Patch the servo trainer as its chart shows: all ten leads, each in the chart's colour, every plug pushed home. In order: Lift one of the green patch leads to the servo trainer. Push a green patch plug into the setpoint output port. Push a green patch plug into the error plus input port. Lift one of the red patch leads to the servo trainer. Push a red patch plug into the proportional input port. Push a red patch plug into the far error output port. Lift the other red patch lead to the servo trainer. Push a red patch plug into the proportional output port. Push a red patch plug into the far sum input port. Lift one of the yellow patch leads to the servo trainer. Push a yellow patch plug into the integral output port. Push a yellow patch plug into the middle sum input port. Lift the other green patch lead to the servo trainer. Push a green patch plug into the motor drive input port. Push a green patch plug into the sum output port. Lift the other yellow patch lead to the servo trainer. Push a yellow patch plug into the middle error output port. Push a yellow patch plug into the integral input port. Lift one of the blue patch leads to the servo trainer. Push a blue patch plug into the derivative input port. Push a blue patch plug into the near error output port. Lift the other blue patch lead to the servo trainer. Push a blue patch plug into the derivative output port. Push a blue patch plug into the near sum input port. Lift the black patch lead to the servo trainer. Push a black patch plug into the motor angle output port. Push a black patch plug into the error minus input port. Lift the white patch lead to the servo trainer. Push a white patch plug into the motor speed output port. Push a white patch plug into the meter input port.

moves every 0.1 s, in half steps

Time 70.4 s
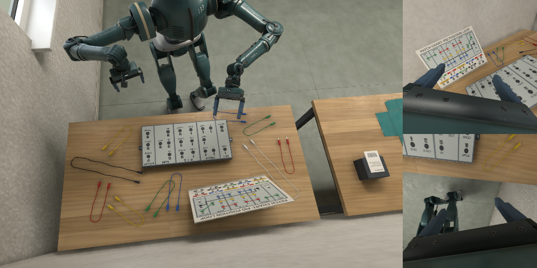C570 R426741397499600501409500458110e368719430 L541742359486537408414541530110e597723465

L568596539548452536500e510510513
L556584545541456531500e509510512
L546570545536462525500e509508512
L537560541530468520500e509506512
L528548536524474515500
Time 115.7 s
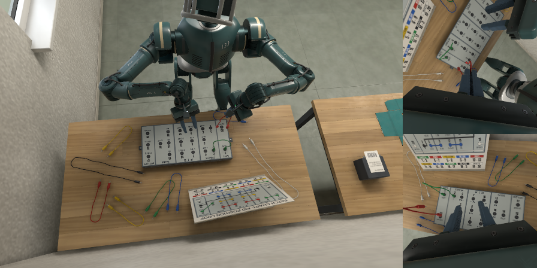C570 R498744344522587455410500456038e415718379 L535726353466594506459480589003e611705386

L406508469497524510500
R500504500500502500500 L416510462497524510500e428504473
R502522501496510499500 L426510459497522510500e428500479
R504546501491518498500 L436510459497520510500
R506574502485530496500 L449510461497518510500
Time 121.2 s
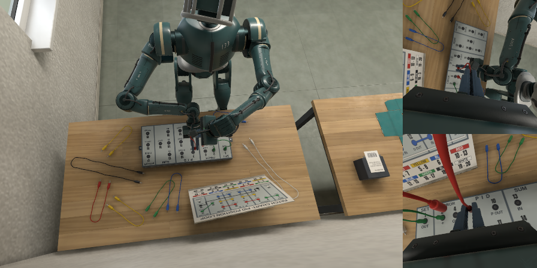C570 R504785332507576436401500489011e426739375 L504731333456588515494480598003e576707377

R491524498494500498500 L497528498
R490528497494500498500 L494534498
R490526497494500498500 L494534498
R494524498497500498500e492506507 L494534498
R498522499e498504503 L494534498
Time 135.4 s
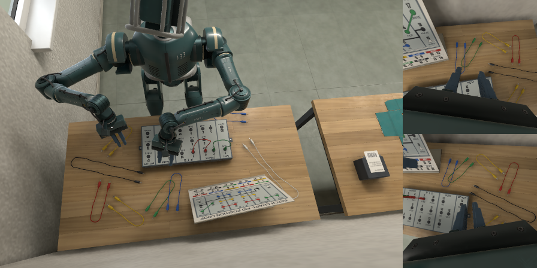C570 R424744325522586455410500456014e348721381 L472744305488587452403500524038e546705364

R481522466499508502500 L530500523
R472536444497514500500 L552500537
R465546426494518501500 L567500548
R460548420494518501500 L573500553
R459550419494520501500 L575500554e579500542
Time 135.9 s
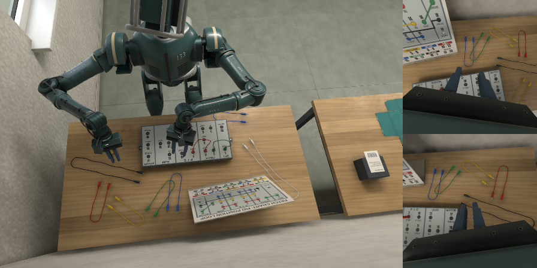C570 R415756307515585450405499470014e349725380 L488744317488586451403500524038e562705370

R460550420493520500500 L573500553e575498547
R460550420493520500500 L573500555e570500550
R462550418493518500500 L573500555
R460550417493518500500 L571500551
R459550419493518500500 L559500542
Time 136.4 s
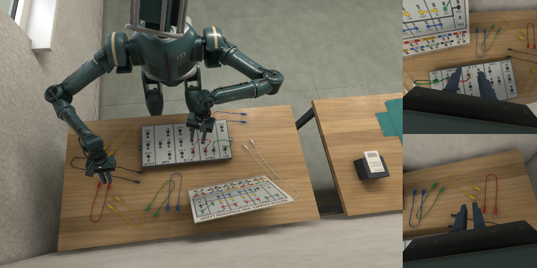C570 R404769285506582444401498487014e354730375 L507744331488586451403500524038e581707384

R460548420491520498500 L541500531500498500500
R460548417490520500500e532518471 L522500517
R460550417490518500500e536516469
R458550416490518497500
R462550421490518497500
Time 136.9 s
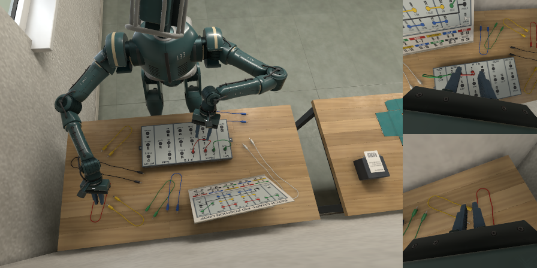C570 R394782266497578438400498503014e363736367 L511744334488586451403500524038e586708389

R467548430491516498500
R473550442491512498500
R482554461494508498500
R490556477496504499500
R496548489
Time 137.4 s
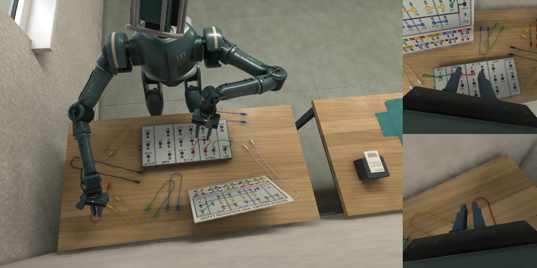C570 R387798252492575434401500512014e375743361 L511744334488586451403500524038e586707389

R500534497
R500518500
R500506500
hold
hold
R500502500
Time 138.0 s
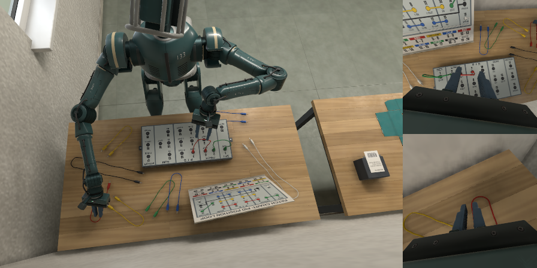C570 R388801252492574434401500512014e377745361 L511744334488586451403500524038e586707389

R500506500
R500510500
R498512499
R500512497
R501510498
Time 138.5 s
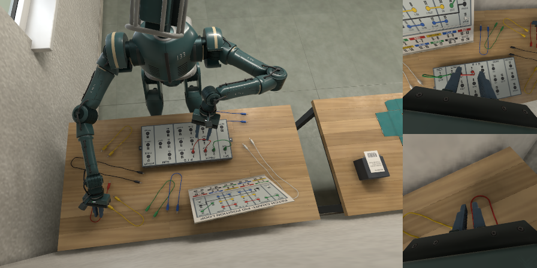C570 R387804252492574434401500512014e378746361 L511744334488586451403500524038e586707389

R500510500
R499512502
R500512500
R498510499498500499500
R500508500
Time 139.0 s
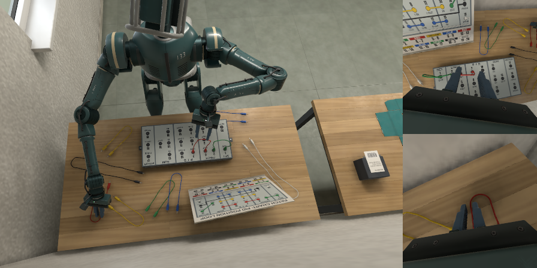C570 R387806252492574433401500512014e379747360 L511744334488586451403500524038e586707389

R500510500
R500510500
R500510500
R500510500
R500510500
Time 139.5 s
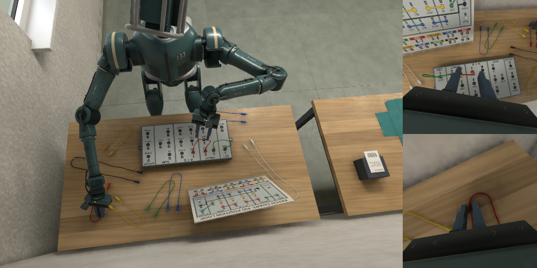C570 R387808252492574433401500512014e380748360 L511744334488586451403500524038e586707389

R500500500
hold
hold
hold
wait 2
R500500500500500500493
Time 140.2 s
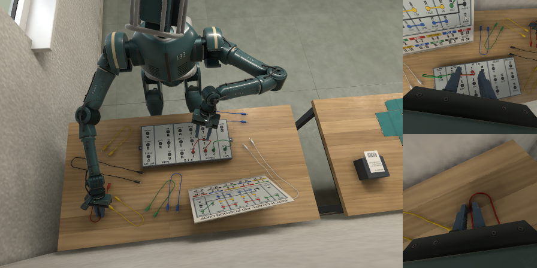C570 R387808252492574433401500512014e380748360 L511744334488586451403500524038e586707389

hold
hold
hold
R500500500500500500497
hold
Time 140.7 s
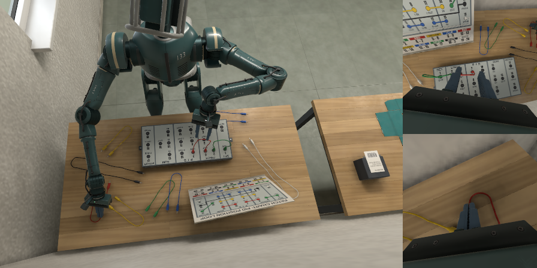C570 R387808252492574433401500512001e380748360 L511744334488586451403500524038e586707389

R500500500500500500505
hold
R500500500500500500497
hold
R500500500500500500504
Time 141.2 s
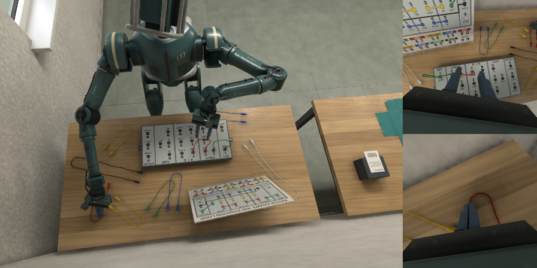C570 R387808252492574433401500512001e380748360 L511744334488586451403500524038e586707389

hold
hold
R499494504502498501500
R499484512503496502500
R497474518505494504500
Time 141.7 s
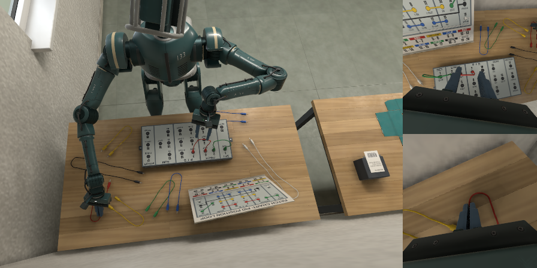C570 R387806254492575434401499510003e378747361 L511744334488586451403500524038e586707389

R495466524508490503500
R495456529511488506500
R493446535512486507500
R493438542512482507500
R491430548514478508500
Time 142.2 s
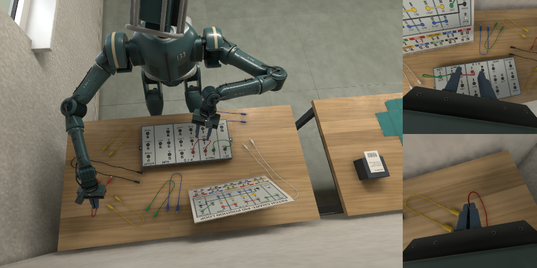C570 R386794262496580440400493499003e367741366 L511744334488586451403500524038e586707389

R489418554517476508500
R490412560517474508500
R491408561517472508500e459452527
R493408560518472506500e468450523
R499410557518470506500
